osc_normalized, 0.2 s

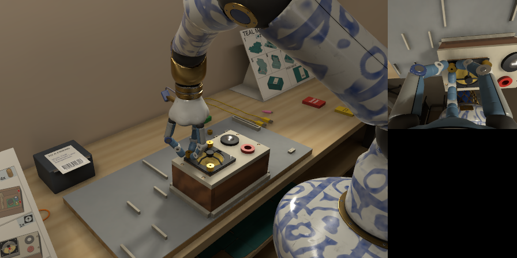R 476 85 140, 1 -1 -100, -56 -83 0, 18, tips 0 -18 146, 15 8 146, -15 8 146. Base. Camera -30 545 584, 64 -60 -49, -68 -73 0

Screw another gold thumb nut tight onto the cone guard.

[0.000, 0.001, -0.005, -0.008, 0.012, 0.636, 0.72, 0.000, -0.012, 0.005, 0.010, 0.008, 0.000, -0.013, 0.004, -0.004, 0.000, 0.000, 0.000]
